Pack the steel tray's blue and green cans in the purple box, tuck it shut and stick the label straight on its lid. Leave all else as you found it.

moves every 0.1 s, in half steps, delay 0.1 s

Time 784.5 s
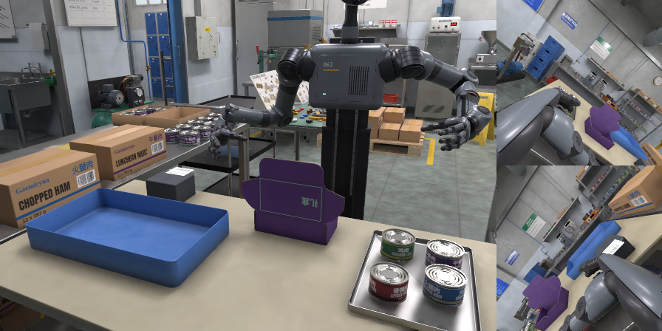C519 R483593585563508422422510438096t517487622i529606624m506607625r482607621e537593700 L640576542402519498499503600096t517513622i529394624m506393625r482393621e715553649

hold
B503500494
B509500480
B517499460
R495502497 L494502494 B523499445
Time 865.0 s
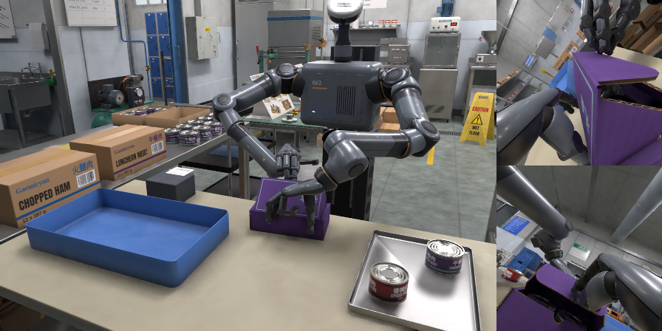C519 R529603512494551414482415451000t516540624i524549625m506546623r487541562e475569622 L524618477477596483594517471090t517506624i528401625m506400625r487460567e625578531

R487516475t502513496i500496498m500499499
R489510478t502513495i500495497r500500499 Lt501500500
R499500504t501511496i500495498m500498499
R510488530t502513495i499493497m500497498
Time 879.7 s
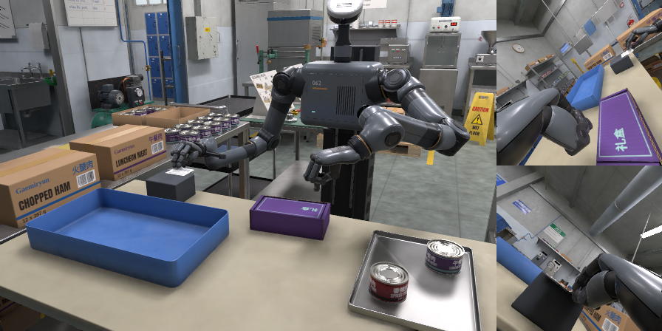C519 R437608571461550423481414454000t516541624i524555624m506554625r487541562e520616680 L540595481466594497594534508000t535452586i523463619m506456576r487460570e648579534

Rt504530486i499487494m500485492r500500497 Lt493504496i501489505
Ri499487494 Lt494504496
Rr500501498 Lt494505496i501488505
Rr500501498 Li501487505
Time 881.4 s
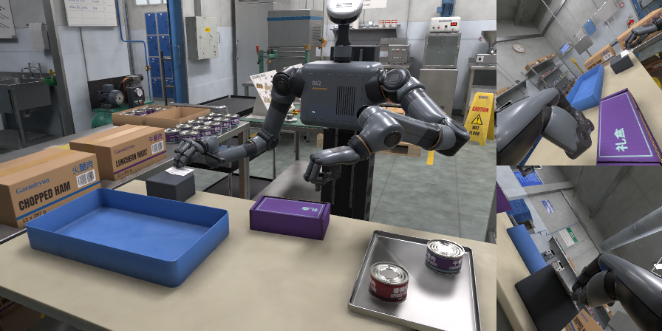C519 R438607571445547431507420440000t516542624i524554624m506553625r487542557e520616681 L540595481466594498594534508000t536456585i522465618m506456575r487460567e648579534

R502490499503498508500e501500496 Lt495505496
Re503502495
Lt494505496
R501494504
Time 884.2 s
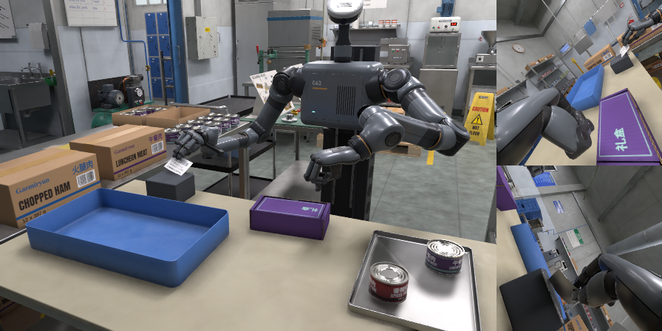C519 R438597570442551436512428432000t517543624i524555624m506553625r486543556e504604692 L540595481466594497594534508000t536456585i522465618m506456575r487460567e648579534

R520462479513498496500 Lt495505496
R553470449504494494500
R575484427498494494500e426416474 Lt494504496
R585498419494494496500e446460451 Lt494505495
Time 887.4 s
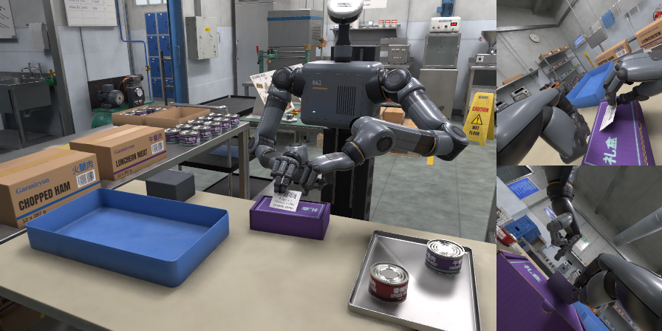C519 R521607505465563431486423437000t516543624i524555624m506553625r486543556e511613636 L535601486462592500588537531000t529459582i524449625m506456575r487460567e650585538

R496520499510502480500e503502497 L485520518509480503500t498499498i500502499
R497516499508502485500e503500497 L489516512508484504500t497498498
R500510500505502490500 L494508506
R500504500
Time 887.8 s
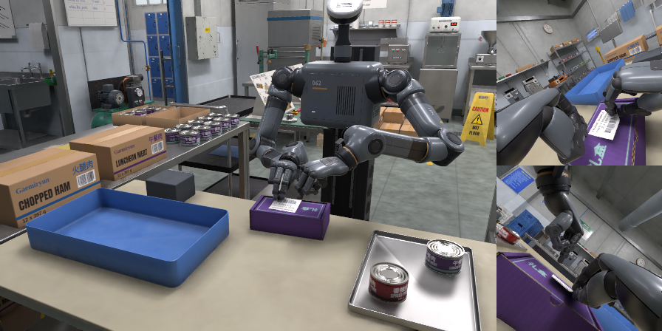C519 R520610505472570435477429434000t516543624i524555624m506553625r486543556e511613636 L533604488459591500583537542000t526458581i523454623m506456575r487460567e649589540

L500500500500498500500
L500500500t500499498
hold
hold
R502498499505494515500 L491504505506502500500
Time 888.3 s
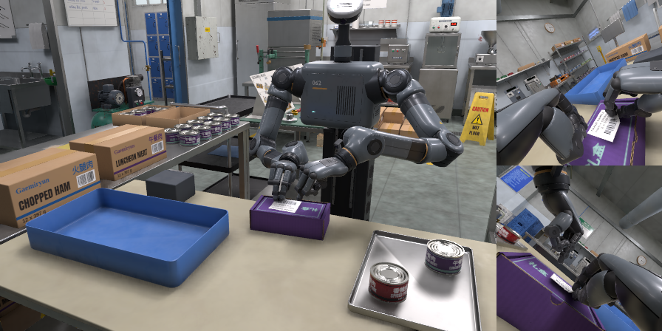C519 R520611505473571435476430433000t516543624i524555624m506553625r486543556e512613636 L533605488459591500582537543000t526458581i523454623m506456575r487460567e649590541

R503498497509490528500 L482510510512502498500
R501498497511488534500 L478514511514502497500
R501500497511488534500 L480514511512502498500
R503502497513494534500 L481514513508502499500
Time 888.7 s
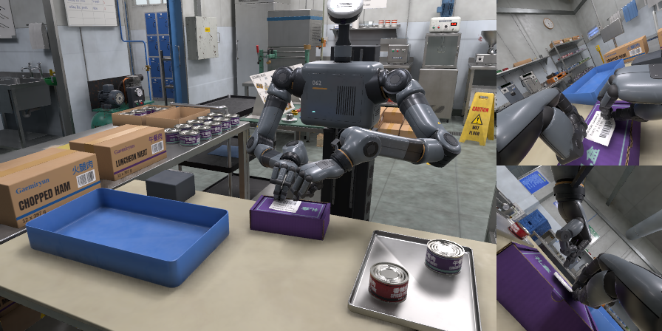C519 R520610504463569437495431428000t516543624i524555624m506553625r486543556e507611634 L529607490460591508583532545000t526458581i523454623m506456575r487460567e645590540

R508504497515500533500 L484516516
R509504497515502533500 L486520515
R508506497514502529500e492486477 L486520515
R504504499508502518500 L491524509
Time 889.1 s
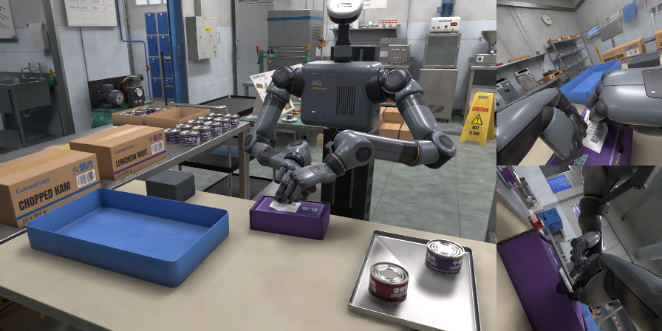C519 R521611504447564444511440421000t516543624i524555624m506553625r486543556e505608629 L526611494460591511584531545000t526458581i523454623m506456575r487460567e643592541

L495528504
R500502500 L498520501
L499516498
L493498492i500497501
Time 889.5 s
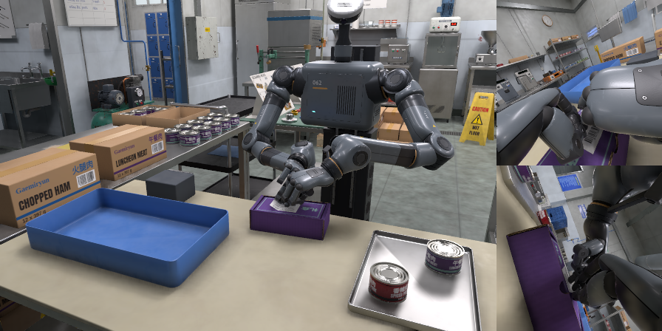C519 R522611504443562446514443419000t516543623i524555624m506553625r486543556e505607628 L525612494459591510583533545000t526458581i523454623m506456575r487460567e642592541

L489484485
L485498480
L487522481
L494524489
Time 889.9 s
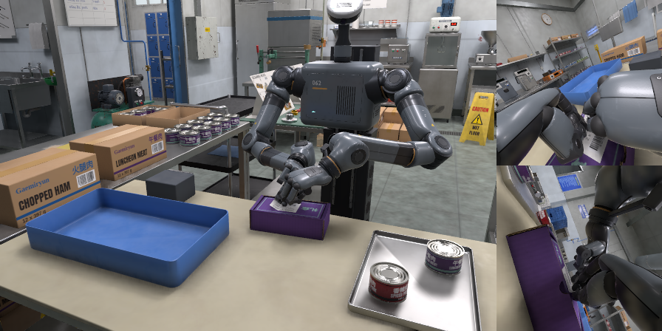C519 R522611504443562446514443419000t516544623i524555624m506553625r486543556e505607629 L523612491460591511584531545000t526458581i523453624m506456575r487460567e639591539

L503516495
L512500492
L521486487
L525500487i500498501
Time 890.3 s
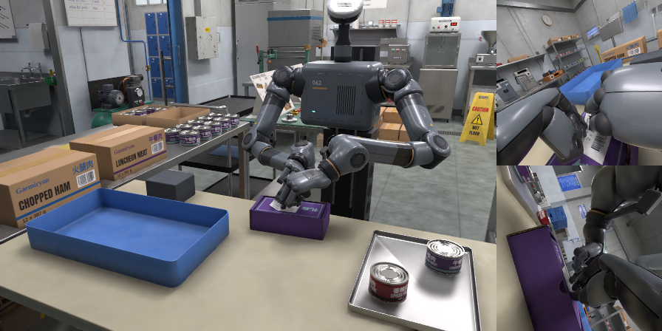C519 R522611504443562446514442419000t516543623i524555624m506553625r486543556e505607629 L523612491460591510584532545000t526458581i523453624m506456575r487460567e639591539

L527522491i500498501
L516526497i500499500
L508516497t499499499i500502499
L509500509
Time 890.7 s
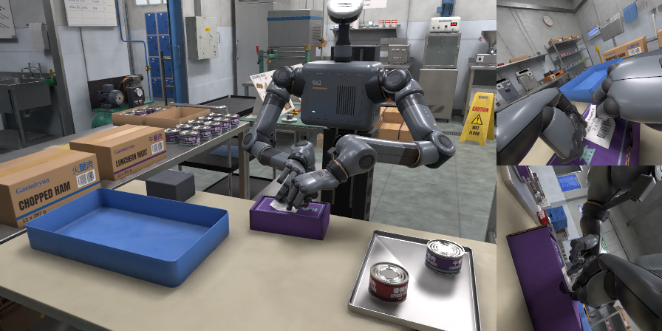C519 R522611504443562446514442419000t516543623i524555624m506553625r486543556e505607629 L527612489459591510583533545000t526457581i524449625m506456575r487460567e643591540

L515484520
L512490523i500501500
L505508515i500499500e512502504
L501524508e508502504
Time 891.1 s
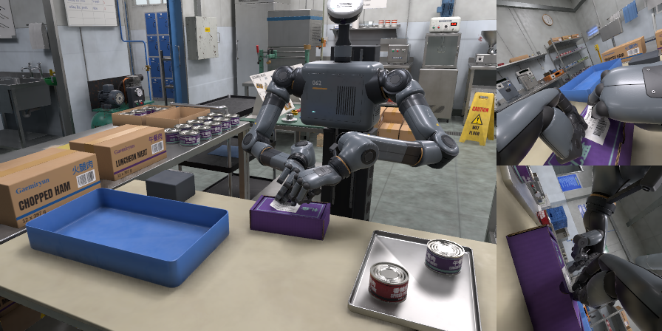C519 R522611504443562446514443419000t516543623i524555624m506553625r486543556e505608629 L530611492460591510584532545000t525457581i523453624m506456575r487460567e646591541

Rt505526488i499485493m500485491 L501524502
L500530500i500498501
L500536500
L500538500
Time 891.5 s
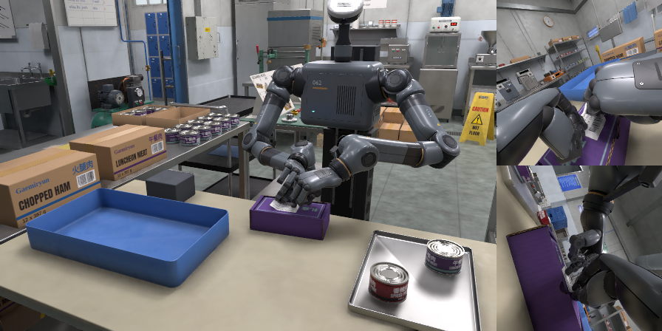C519 R522611504443562446514443419000t516543623i524555624m506553625r486543556e505607628 L530612493459591510583533545000t524457581i523453624m506456575r487460567e647591541

L500540500i500499500
hold
hold
R501500496t503520492i499488495m500489494
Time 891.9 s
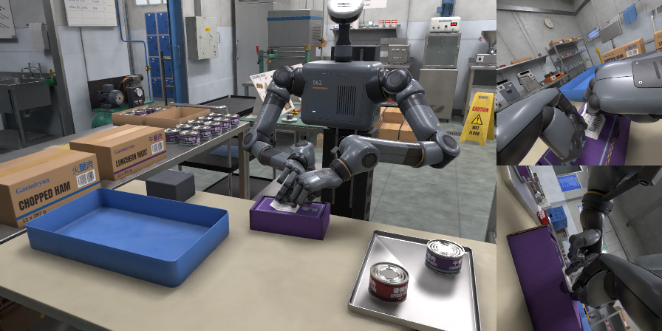C519 R522611504443562446514442419000t516543623i524555624m506553625r486543556e505607628 L530613493458590509583534545000t524457581i523453624m506456575r487460567e647592542

R500498494t501507498i500496499m500496498
R500496494t500499500i500501500m500501500
R499494492i500502500
R499494492t500499500i500502500m500502500
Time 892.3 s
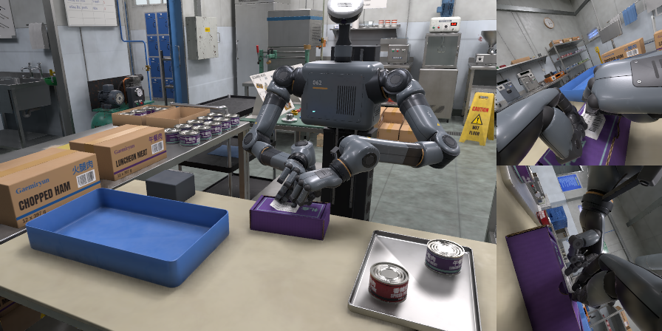C519 R522611504443562446514443419000t516542624i524556624m506554625r486543556e505607628 L530613493458590509583534545000t524457581i523453624m506456575r487460567e647592542

R499496492t499499499i500503500m500503500
R497498497t499494499i501506500m500506500r500499502 Lt500499499
R496500501t499491498i501506500m500506499r500499505 Li500498501
R495500504t499492498i500504500r500499505
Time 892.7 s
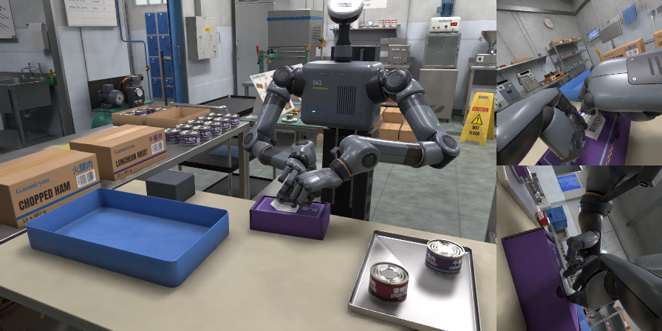C519 R522610503443562446514443419005t517537624i525559624m506557625r486543557e505607627 L530613493458590509583534544000t524457581i523453624m506456575r487460567e647592542

R497500505t498493499i500500501m500502500r500499505
R498500507t498493500r500499505
R499500509t497494501r500499504
R497500509t497494501r500499503
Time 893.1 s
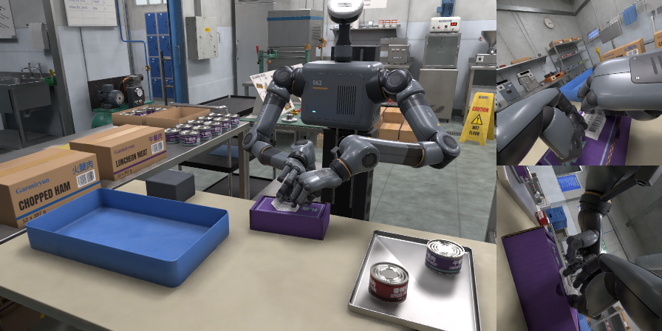C519 R522610504443562446514442420012t519533622i525563625m506562625r487541563e505607628 L530612493458590509583534544000t524457581i523453624m506456575r487460567e647592542

R497500509t496494501r500499502
R497500511t496494501i500500499
R495502510t499501501
R492504507t501504501
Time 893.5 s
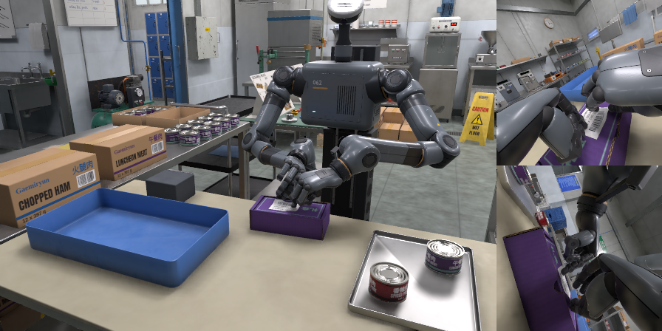C519 R522609506443562446514442420017t515528623i525562625m506562625r487540567e504608630 L530612493458590509583534545000t524457581i524452624m506456575r487460567e647592542

R492502507502500499500 Li500500499
R495504504
Li500501499
Lt499499500
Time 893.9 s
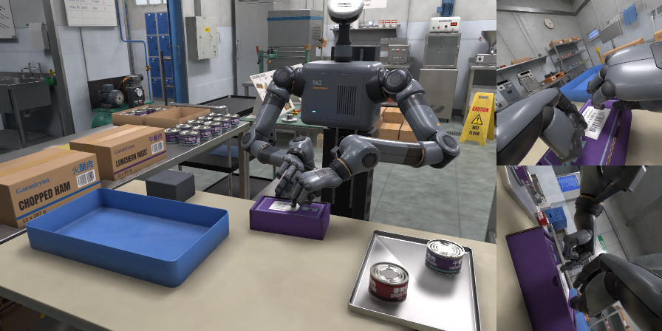C519 R521609509443562446514443419014t516531624i525562624m506562625r487540567e504608632 L530612493458590509583534545000t524456581i524451624m506456575r487460567e647592542

hold
Li500502499
hold
R496504493 Li500503499
R495506491
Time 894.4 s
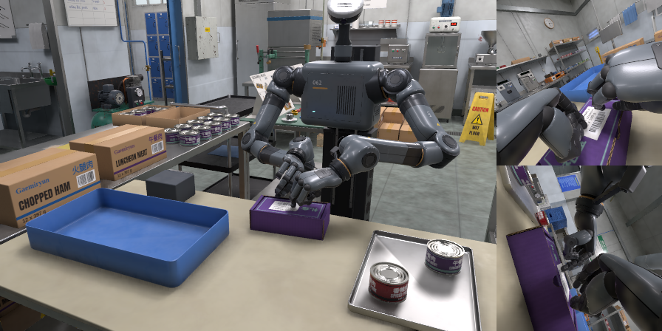C519 R521609509443562446514443419014t516532624i525562624m506562625r487540567e504608632 L530612493458590509583534545000t523456581i524451623m506456575r487460567e647592542

R494508489
Li500504499
R496504495
hold
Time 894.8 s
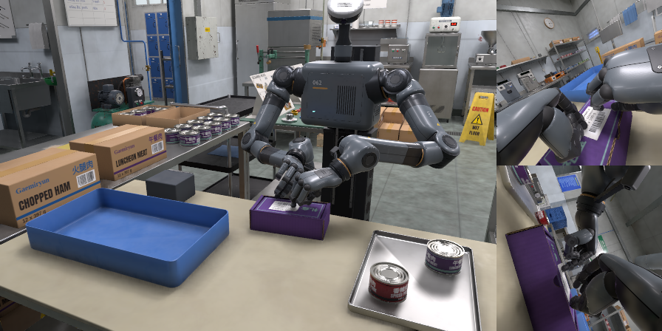C519 R521609508443562446514443419014t516532624i525562624m506562625r487540567e504608632 L530612493458590509583534545000t523456581i524452624m506456575r487460567e647592542

Li500504499
R491486509502498499500t501494500i501506501m500506500 L498528501
R478458530504496494500t501489500i501511501m500511500 L498510501i500504498
R462448538509492484500t500484499i501516500m500516500e458484531 L500496506i500504499
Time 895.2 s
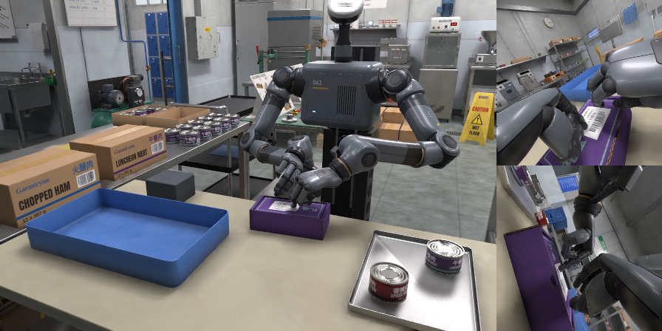C519 R519605511445564446514443419024t517527624i525567625m506567625r487540567e501608634 L530612493459591510583533545000t523456581i524452624m506456575r487460567e647591541

R447456532516486473500t500483500i502517500m500517500e442470530 L503482516
R439462527522482465500t500487500i501513500m500513500 L506492523i500501500
R437462525523480463500t500492500 L509520527i500499501
R437466525523480461500 L506532519i500499501
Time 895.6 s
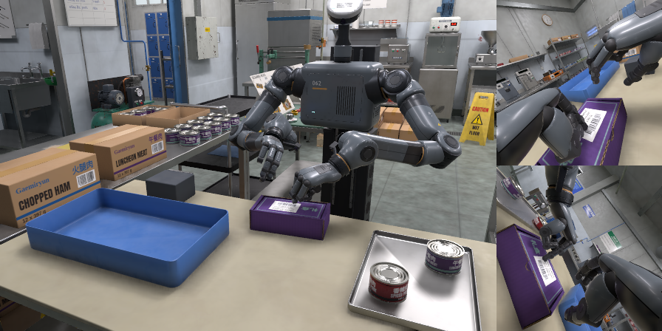C519 R507597518468581451513453413058t517510624i527584625m506584625r487540567e488599641 L531612498460591510584531545000t523456581i523453624m506456575r487460567e649592543

R436468523523480461500
R434470522523480461500 L492504507
R433470520523480461500 L480484509i500502499
R451476516518484471500 L472490511i500501500
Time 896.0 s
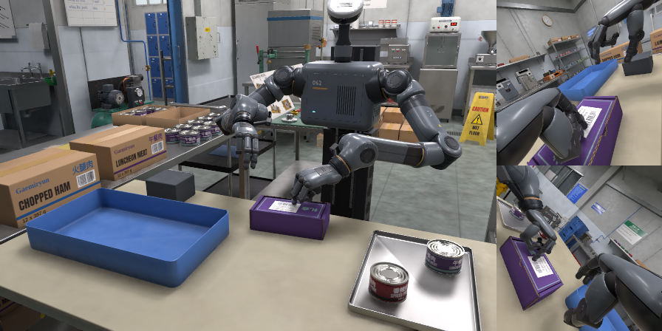C519 R495590523499593463516464408060t517509624i527585625m506585625r487540567e475585646 L530612499460591510584531545000t523456581i523453624m506456575r487460567e648593543

R480488509 L472516511i500501500
R499498503 L482528508i500501500
L492516503
R499502498501500497500 L489504506i500499500
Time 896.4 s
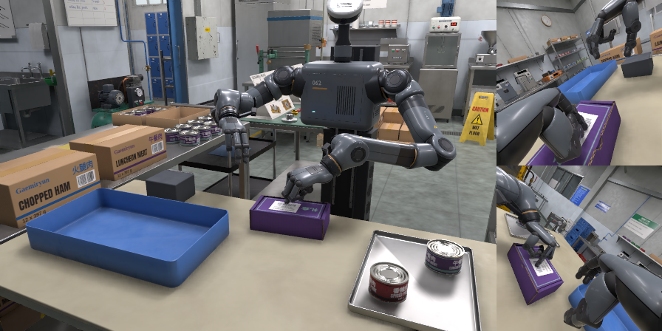C519 R492588524505594466517466408060t517509624i527585625m506585625r487540567e473581647 L526613500460591510583532545000t523456581i523454623m506456575r487460567e645594543

L479484507
R495504497 L472488509
L472514511i500499500
L482528510
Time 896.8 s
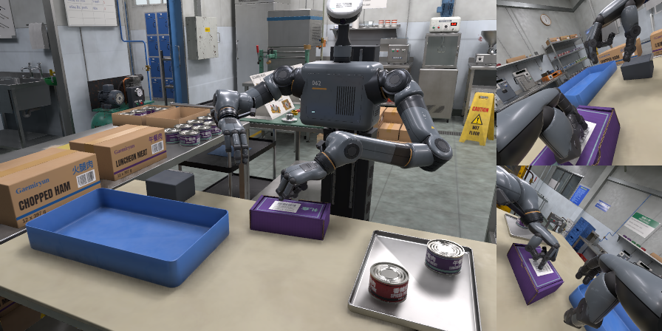C519 R492589524506594467517466407060t517509624i527585625m506585625r487540567e473581646 L521612502461591511584531545000t523456581i523453624m506456575r487460567e642594542

L492516503
L494502496i500499500
L491482486
L490488476
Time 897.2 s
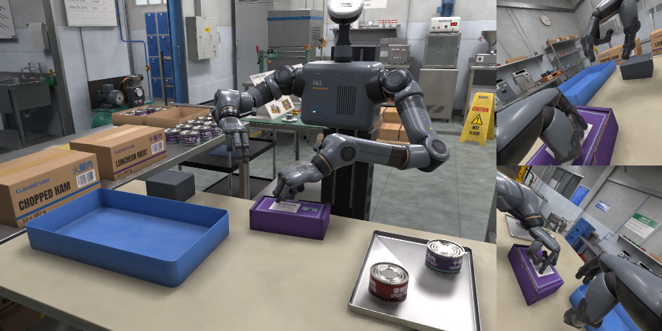C519 R492589524506594467517466407060t517509624i527585625m506585625r487540567e473581646 L519612502460591511584531545000t523457581i523453624m506456575r487460567e640595542

L492514475
L497526484
L500516494
L499502490
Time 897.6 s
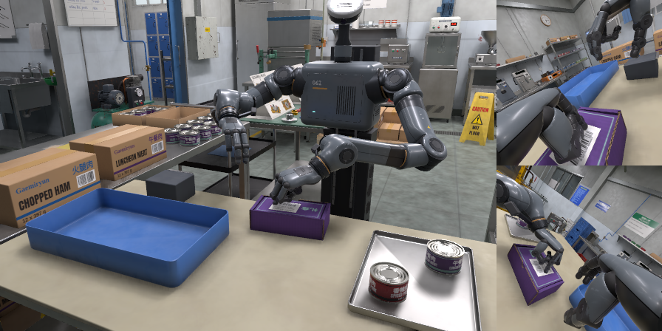C519 R492588525506594467517466407060t517509624i527585625m506585625r487540567e473581646 L518613498460591510584532545000t523457581i523453624m506456575r487460567e637593541

R497504497500500500500 L496482480
L491488473
L492514477
L496526487
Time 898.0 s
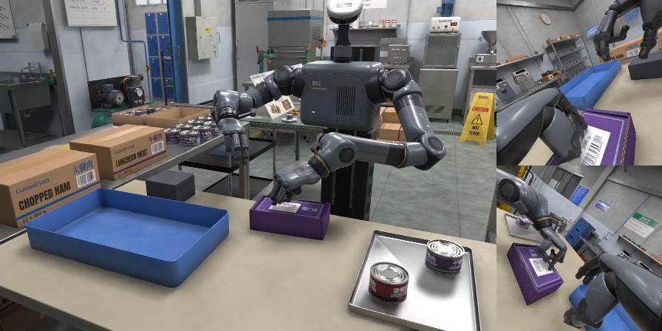C519 R492589524506594467517466407060t517509624i527585625m506585625r487540567e473581647 L516612494460591511584531545000t523457581i523453624m506456575r487460567e635591539

hold
L509504497i500499500
L522484503
L534490508
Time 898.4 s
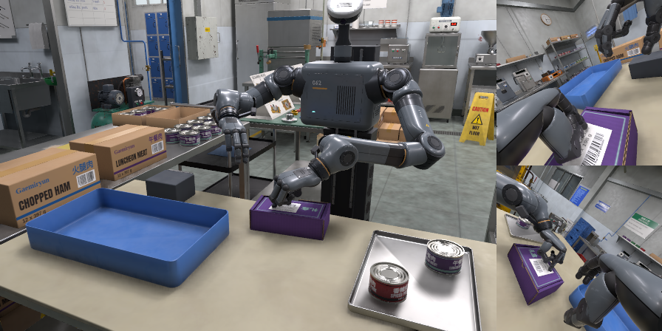C519 R492589524506594467517466407060t517509624i527585625m506585625r487540567e473581647 L518612493460591511584531545000t523457581i523453624m506456575r487460567e636591539

L539514515
L530526513
hold
L508492499
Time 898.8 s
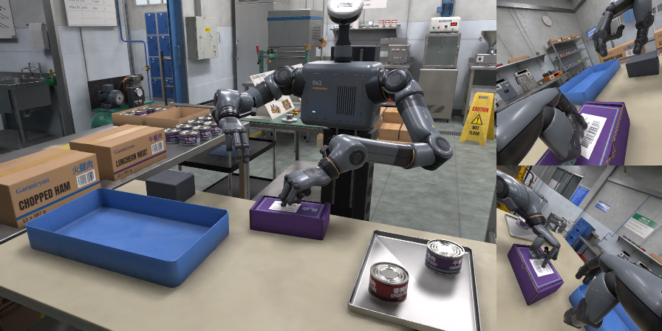C519 R492588525506594466517466407060t517509624i527585625m506585625r487540567e473581646 L524613496459591510583533545000t523456581i524451624m506456575r487460567e641593541

L516456497i500502499
L543432496497500499500
L576434500496500499500
L600450503494500502500
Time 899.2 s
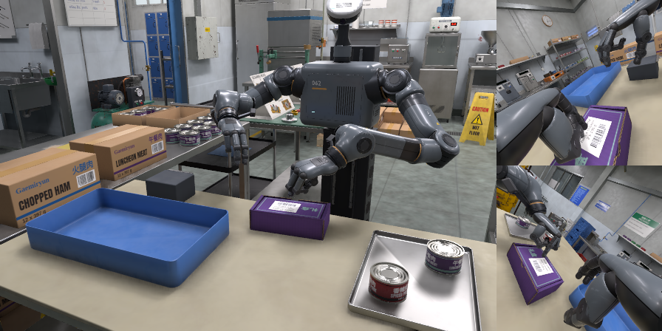C519 R492589524506594467517466407060t517509624i527585625m506585625r487540567e473581647 L530604495461591509584532545000t523457581i523453624m506456575r487460567e646590540

L608460500494498502500
L608466500494498500500
L608466500494500500500
R500500500 L608466502494500500500
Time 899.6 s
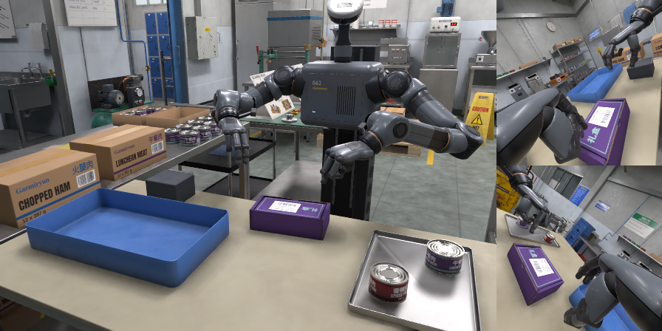C519 R492589524506594467517466407060t517509624i527585625m506585625r487540567e473581647 L553595495460591504583535544000t523457581i523453624m506456575r487460567e665585545

L608466502494500502500
L579474503496500501500
L536488501
hold
